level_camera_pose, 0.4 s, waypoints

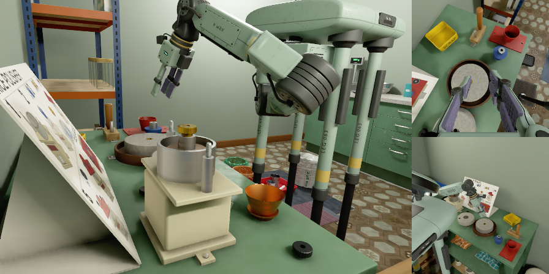R -129 88 853, -38 88 28, 62 1 79, 38. Base. Camera 1135, 1 26 97, 100 -5 0
R468522463462588528562501579038 B500500500

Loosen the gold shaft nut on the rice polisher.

R476515427476595518563502578038
